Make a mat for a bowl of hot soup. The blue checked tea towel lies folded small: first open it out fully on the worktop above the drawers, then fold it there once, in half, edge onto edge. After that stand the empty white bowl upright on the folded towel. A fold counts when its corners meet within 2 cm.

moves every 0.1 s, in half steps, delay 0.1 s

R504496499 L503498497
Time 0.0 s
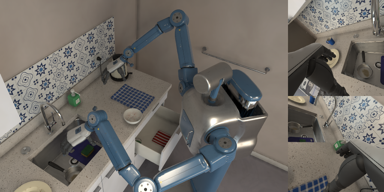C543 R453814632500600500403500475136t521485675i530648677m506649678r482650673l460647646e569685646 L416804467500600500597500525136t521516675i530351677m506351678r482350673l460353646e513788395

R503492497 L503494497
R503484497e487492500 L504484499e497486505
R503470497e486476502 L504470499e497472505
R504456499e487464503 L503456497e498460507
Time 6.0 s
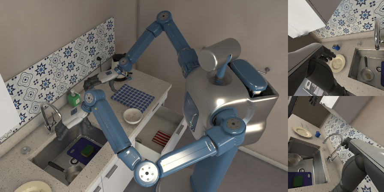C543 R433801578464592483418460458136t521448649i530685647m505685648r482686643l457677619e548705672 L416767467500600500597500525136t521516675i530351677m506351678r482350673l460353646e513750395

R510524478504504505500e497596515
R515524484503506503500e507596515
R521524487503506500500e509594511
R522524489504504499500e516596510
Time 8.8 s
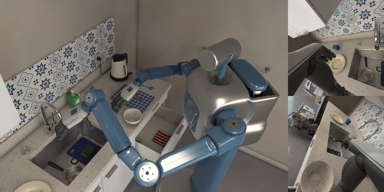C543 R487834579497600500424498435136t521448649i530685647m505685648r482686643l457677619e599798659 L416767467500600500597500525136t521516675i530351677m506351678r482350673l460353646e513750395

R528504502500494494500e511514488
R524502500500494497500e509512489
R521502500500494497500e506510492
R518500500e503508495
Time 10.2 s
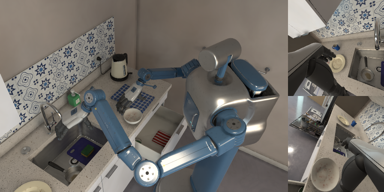C543 R493835580500600500428500430136t521448649i530685647m505685648r482686643l457677620e605802655 L416767467500600500597500525136t521516675i530351677m506351678r482350673l460353646e513751395

hold
hold
hold
R503524500t500503502i500497503m500497503r500497503l501496505
R504550502t500507505i500494507m500494507r500494507l502493509
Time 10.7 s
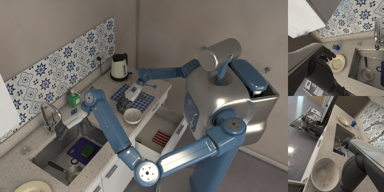C543 R493835580500600500428500430136t521448649i530685647m505685648r482686643l457676620e606802655 L416767467500600500597500525136t521516675i530351677m506351678r482350673l460353646e513750395

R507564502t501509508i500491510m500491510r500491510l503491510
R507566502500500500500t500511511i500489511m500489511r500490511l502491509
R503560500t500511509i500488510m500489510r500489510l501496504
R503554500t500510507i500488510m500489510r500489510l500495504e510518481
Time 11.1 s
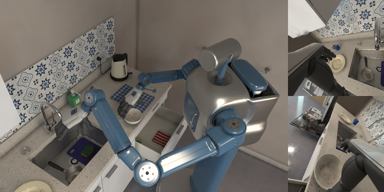C543 R494850580501600500428501430136t521459659i530674659m505674660r482675655l460665632e610805652 L416767467500600500597500525136t521516675i530351677m506351678r482350673l460353646e513751395

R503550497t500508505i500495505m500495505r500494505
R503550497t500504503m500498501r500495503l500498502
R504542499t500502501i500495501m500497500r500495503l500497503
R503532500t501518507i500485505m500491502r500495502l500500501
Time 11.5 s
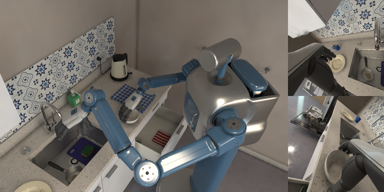C543 R494861580501600500428500430136t521468666i530666666m505667666r482668661l460663634e612807649 L416767467500600500597500525136t521516675i530351677m506351678r482350673l460353646e513750395

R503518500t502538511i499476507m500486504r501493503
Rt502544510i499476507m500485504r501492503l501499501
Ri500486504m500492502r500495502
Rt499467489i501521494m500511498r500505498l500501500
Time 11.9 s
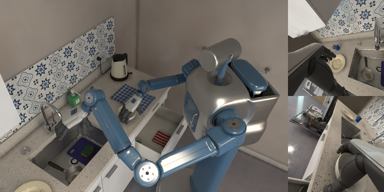C543 R494864580500600500429500430116t523508677i529640674m506652670r483660665l460662635e613808648 L416767467500600500597500525136t521516675i530351677m506351678r482350673l460353646e513750395

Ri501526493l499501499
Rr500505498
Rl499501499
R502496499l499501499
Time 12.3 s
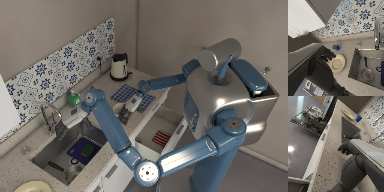C543 R494864580500600500429500430136t522470666i530664667m505664668r482665663l461661636e613808648 L416767467500600500597500525136t521516675i530351677m506351678r482350673l460353646e513750395

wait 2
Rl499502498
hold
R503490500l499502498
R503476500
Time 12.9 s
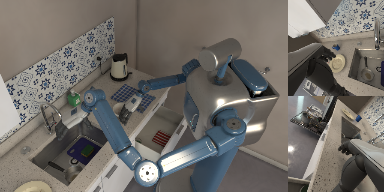C543 R494864580500600500429500430136t522469665i530664667m505664668r482665663l461659638e613808648 L416767467500600500597500525136t521516675i530351677m506351678r482350673l460353646e513750395

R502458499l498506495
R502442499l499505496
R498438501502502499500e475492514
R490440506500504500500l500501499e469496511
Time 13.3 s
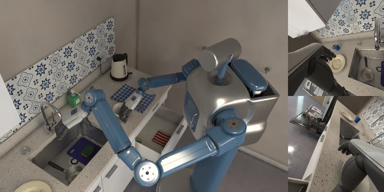C543 R493855581500600500428500430136t522469665i530664667m505664668r482665663l460661636e611805651 L416767467500600500597500525136t521516675i530351677m506351678r482350673l460353646e513750395

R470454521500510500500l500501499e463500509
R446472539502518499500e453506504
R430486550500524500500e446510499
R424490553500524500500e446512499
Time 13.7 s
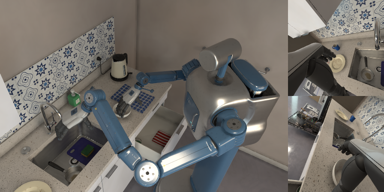C543 R485847586500600500422500438136t522469665i530664667m505664668r482666663l461660637e603806652 L416766467500600500597500525136t521516675i530351677m506351678r482350673l460353646e513750395

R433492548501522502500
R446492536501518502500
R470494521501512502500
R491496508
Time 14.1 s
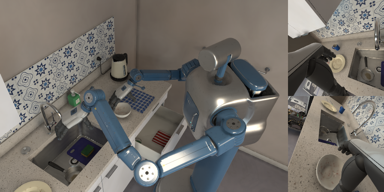C543 R471846596501600499413501450136t522469665i530664667m505664668r482666663l461660637e595808652 L416767467500600500597500525136t521516675i530351677m506351678r482350673l460353646e513750395

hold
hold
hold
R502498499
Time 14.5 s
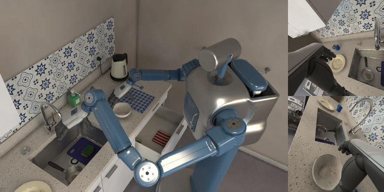C543 R471845597501600500413501451136t522469665i530664667m505664668r482666663l461660637e596808651 L416766467500600500597500525136t521516675i530351677m506351678r482350673l460353646e513750395

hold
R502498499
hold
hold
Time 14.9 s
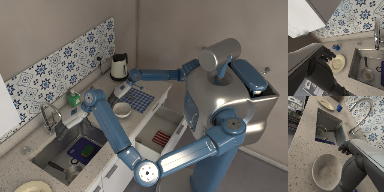C543 R470846597501600500413501451136t522469665i530664667m505664668r482666663l461660637e596808652 L416767467500600500597500525136t521516675i530351677m506351678r482350673l460353646e513750395

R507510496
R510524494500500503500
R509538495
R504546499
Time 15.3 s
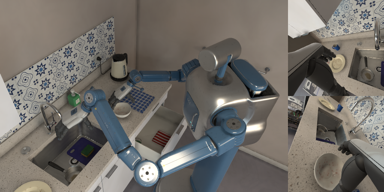C543 R471852596500600500413500451136t522469665i530664667m505664668r482666663l461660637e598809650 L416767467500600500597500525136t521516675i530351677m506351678r482350673l460353646e513750395

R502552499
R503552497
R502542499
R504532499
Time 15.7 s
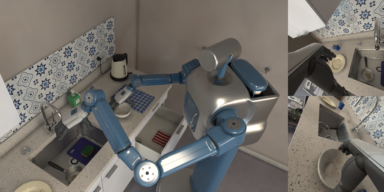C543 R471863596500600500413500451136t522469665i530664667m505664668r482666663l461660637e600812647 L416767467500600500597500525136t521516675i530351677m506351678r482350673l460353646e513750395

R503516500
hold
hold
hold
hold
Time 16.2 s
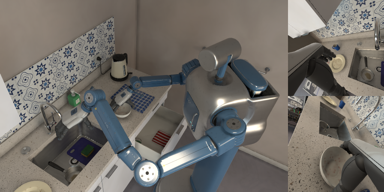C543 R471864596499600500413500451136t522469665i530664667m505664668r482666663l461660637e601812646 L416767467500600500597500525136t521516675i530351677m506351678r482350673l460353646e513750395

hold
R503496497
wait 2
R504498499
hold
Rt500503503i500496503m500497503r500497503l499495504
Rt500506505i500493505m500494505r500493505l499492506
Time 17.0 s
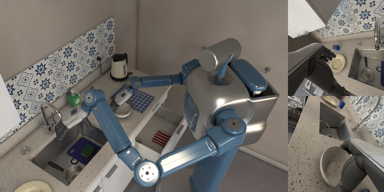C543 R471864596499600500413500451136t522469665i530664667m505664668r482666663l461660637e601812646 L416767467500600500597500525136t521516675i530351677m506351678r482350673l460353646e513750395

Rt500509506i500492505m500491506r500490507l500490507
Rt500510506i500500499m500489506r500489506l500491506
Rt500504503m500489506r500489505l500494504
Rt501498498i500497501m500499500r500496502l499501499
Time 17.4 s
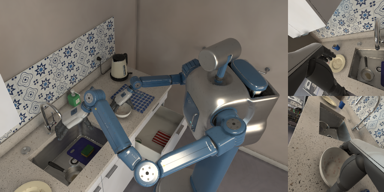C543 R471864596499600500413499451136t520475671i530661669m506653675r483654670l461646646e601812647 L416767467500600500597500525136t521516675i530351677m506351678r482350673l460353646e513750395

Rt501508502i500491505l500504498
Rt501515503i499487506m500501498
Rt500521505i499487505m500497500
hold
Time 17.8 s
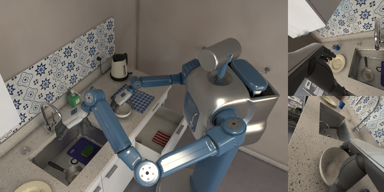C543 R471864596499600500413499451136t522482673i530659671m506653675r483651672l460649644e601812646 L416767467500600500597500525136t521516675i530351677m506351678r482350673l460353646e513750395

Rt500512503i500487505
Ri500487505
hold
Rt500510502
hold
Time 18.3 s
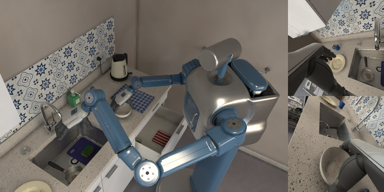C543 R471864596499600500413499451136t521486674i531661670m506650675r483651672l460650644e601812647 L416767467500600500597500525136t521516675i530351677m506351678r482350673l460353646e513750395

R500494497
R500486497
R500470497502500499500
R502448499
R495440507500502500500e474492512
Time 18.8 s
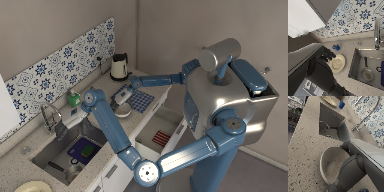C543 R471860596500600500413500451136t522487674i531662670m506651675r483651672l460650644e599811648 L416767467500600500597500525136t521516675i530351677m506351678r482350673l460353646e513750395

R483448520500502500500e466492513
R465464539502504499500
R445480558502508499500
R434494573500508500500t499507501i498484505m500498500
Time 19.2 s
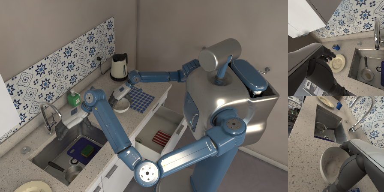C543 R466851602501600501412501453136t522487674i531662670m506651675r483651672l461650644e592809651 L416766467500600500597500525136t521516675i530351677m506351678r482350673l460353646e513751395

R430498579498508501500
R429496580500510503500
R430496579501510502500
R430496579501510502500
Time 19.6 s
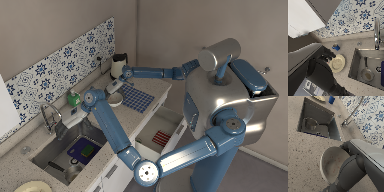C543 R450852619501600500409501459136t522488674i530660669m506650675r483651672l461650644e581805654 L416767467500600500597500525136t521516675i530351677m506351678r482350673l460353646e513751395

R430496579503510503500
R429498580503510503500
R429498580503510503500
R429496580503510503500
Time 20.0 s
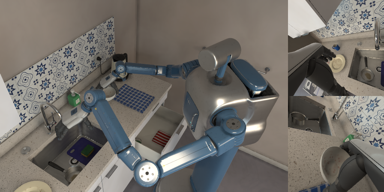C543 R432853638502600499406502466136t522488674i530660669m506650675r483651672l461650644e568801655 L416767467500600500597500525136t521516675i530351677m506351678r482350673l460353646e514751395

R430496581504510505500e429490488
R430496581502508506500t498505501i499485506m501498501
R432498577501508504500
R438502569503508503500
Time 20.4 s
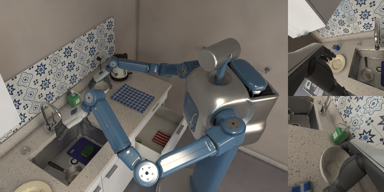C543 R419854654502600499404502471136t522487674i530661670m506650675r483651672l461650644e553798653 L416767467500600500597500525136t521516675i530351677m506351678r482350673l460353646e514751394

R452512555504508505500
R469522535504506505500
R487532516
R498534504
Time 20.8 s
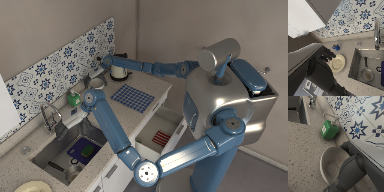C543 R409858664502600499403501476136t521486674i531661670m506650676r483651672l461650644e544797650 L416767467500600500597500525136t521516675i530351677m506351678r482350673l460353646e514751394

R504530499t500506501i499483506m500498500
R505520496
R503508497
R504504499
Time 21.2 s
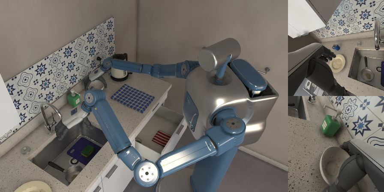C543 R409864665500600500403500476136t522486674i531661670m506650675r483651672l461650644e544799648 L416766467500600500597500525136t521516675i530351677m506351678r482350673l460353646e514751394

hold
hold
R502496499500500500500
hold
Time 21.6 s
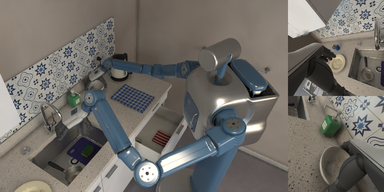C543 R408864665500600500403500476136t522486674i531661670m506650675r483651672l461650644e544799648 L416767467500600500597500525136t521516675i530351677m506351678r482350673l460353646e514751395

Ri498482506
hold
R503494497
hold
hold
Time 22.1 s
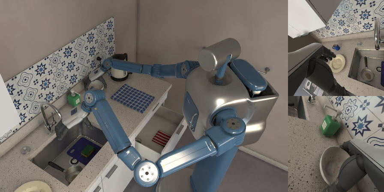C543 R408864665500600500403500475136t522486674i530660670m506650675r483651672l461650644e544799648 L416767467500600500597500525136t521516675i530351677m506351678r482350673l460353646e514751394

hold
R504494499
R504496499t499503501i499491504
Rt500499500i500500501m500499500
Ri500500499m500501500l500501500
Rt500501499i500499499m500501499r500501499l500501499
Rt500500499i500499500m500502499r500502499l500502499
Ri500501500m500502499r500503499l500503498
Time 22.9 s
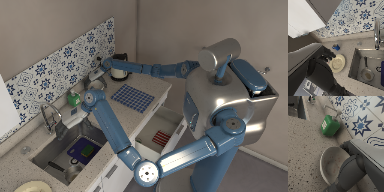C543 R408864665500600500403500476136t522485673i531662668m506651675r483652671l461648645e544799648 L416767467500600500597500525136t521516675i530351677m506351678r482350673l460353646e514751394

Rt500494496i500504496m500506496r500506497l499508495
Rt498488494i499507493m500510494r500511493l500510493
Rt497488495i499506495m500510495r500510493l499510492
Rt497492497i499502499m500507497r500507495
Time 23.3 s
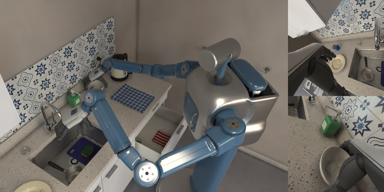C543 R408864665500600500403500475136t521476668i530668663m506659670r482661666l461657639e544799648 L416767467500600500597500525136t521516675i530351677m506351678r482350673l460353646e514751394

Rt499496498i500498502l499504497
Ri500497503
Rt502498499i500497503
Ri500497502
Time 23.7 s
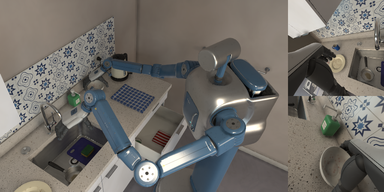C543 R408864665500600500403500476136t519470666i530667665m506664668r482665663l461660637e544799648 L416767467500600500597500525136t521516675i530351677m506351678r482350673l460353646e514751394

Rl499503498
R503484497i500499501
R503466497l499504497
R506440498502500499500
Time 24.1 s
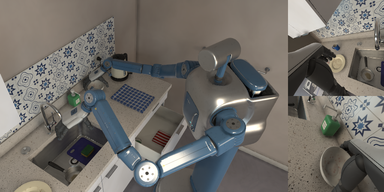C543 R408861665500600500403500475136t521469666i530665667m506664668r482665663l461661636e544798649 L416767467500600500597500525136t521516675i530351677m506351678r482350673l460353646e514751394

R506418498l499504496
R516410491l499502498
R537420481l499500500
R552440474l500498502
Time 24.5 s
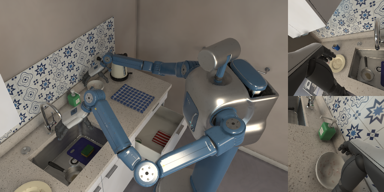C543 R411846664500600501403500476136t521469666i530664667m506664668r482665663l460664633e549793655 L416767467500600500597500525136t521516675i530351677m506351678r482350673l460353646e514751394

R552454474
R540472479
R521488487
R506498495
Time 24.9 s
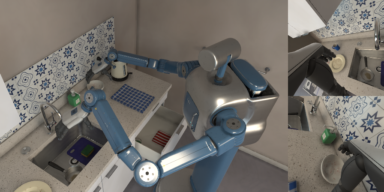C543 R419838659499600502403500476136t521469666i530664667m506664668r482665663l460662635e556793658 L416766467500600500597500525136t521516675i530351677m506351678r482350673l460353646e514751394

hold
hold
Ri500499500
Rt500503503i501496504m500498502r500488503l500498502
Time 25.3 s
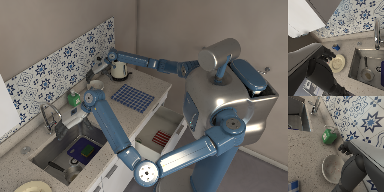C543 R419839659501600501403501476136t521469666i530664667m506664668r482665663l460662635e556793658 L416767467500600500597500525136t521516675i530351677m506351678r482350673l460353646e513751395

Rt501508506i503490507m502493505r500441501l501475513
Rt503514508i503483509m503488508r502401467l507420509
Rt501513507i503487507m503488508r503414438l510399470
Rt500508504i501494503m501492505r504455434l507427439
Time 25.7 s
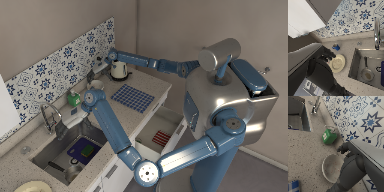C543 R419839659501600501403501476136t523479673i533651675m508655675r483581648l463605651e556792658 L416766467500600500597500525136t521516675i530351677m506351678r482350673l460353646e514751395

Rt499503502m500496502l505472447
Rt499501500l501498477
Rr500500497l501500496
Rr500500498l501500497
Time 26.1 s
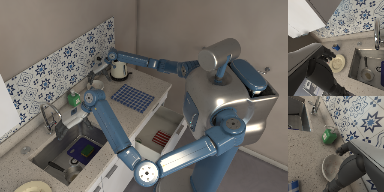C543 R419839659501600501403501476136t521484675i533649677m509650678r486558595l470555590e556792658 L416767467500600500597500525136t521516675i530351677m506351678r482350673l460353646e514751395

Li501500500r500512502l500502501
Rl501500497 Li502500500m502500500r500553494l502528509
Rl500500497 Li503500500m503500500r502588457l508572497
Li503500500r503574428l510587459
Rl500501498 Lr502536437l506557434
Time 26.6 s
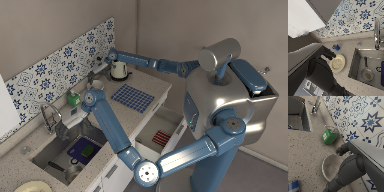C543 R419839659501600501403501476136t521484675i533649677m509650678r486557594l470555586e556793658 L416767467500600500597500525136t521516675i533352677m508351678r484438632l468426641e514751395

Lr501506468l502519447
Ll500500475
Lr501500497l501500493
R507498496500502500500t500507502i500493501m500496500 Lr501500497
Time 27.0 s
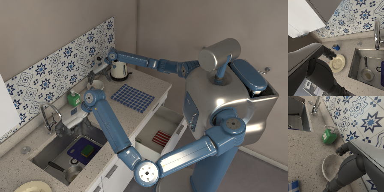C543 R419839659501600501403501476136t521484675i533649677m509650678r486557594l470556585e556793658 L416767467500600500597500525136t521516675i534352677m509351678r485444600l469445587e514751395

R516498491500506500500t500511502i500490501m500493500 Lr501500497l501499498
R531500484498514501500t500513501i500488500m500490500 Lr500500497
R546502476498522501500t500510500i500490500m500489500 Lr500500497
R556506470500526500500i500490500m500489500
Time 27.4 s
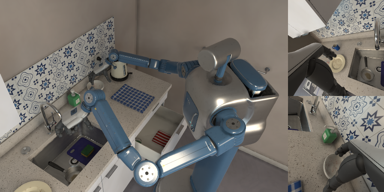C543 R423839657500600500401500483121t521495677i533636678m509641678r486557594l470556585e563796658 L416767467500600500597500525136t521516675i534352677m509351678r486444596l470445585e514751394

R560506469502530499500i500490500m500489500 Lr500499498
R562506468502530499500t500487498i500489500m500489500
R561506466499530498500i500489500m500489500
R561508466499530498500i500489500m500489500
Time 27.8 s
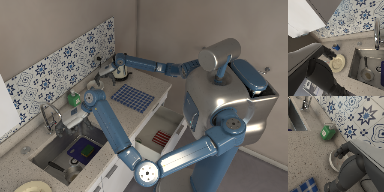C543 R437841650499600500400499508111t521490677i533621678m509625678r486557594l470556585e576803655 L416767467500600500597500525136t521516675i534352677m509351678r486443594l470444585e514751395

R562508468500530497500i500489500m500489500
R562506468500530497500i500489500m500489500
R562506468500530497500i500489500m500489500
R561508466500530497500i500489500m500489500
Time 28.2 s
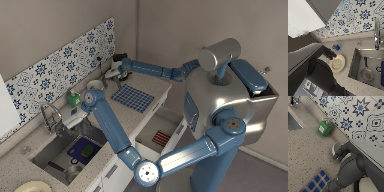C543 R450843644499600500405499531099t522488676i533607678m509611678r486557594l470556585e587812649 L416767467500600500597500525136t521516675i534352677m509351678r486443594l470444585e513751395

R562508468500530497500i500490500m500490500
R562508468500530497500i500496500m500490500
R562508468500532497500i500497500m500495500
R561508466500532497500t500501500i501500500m501500500
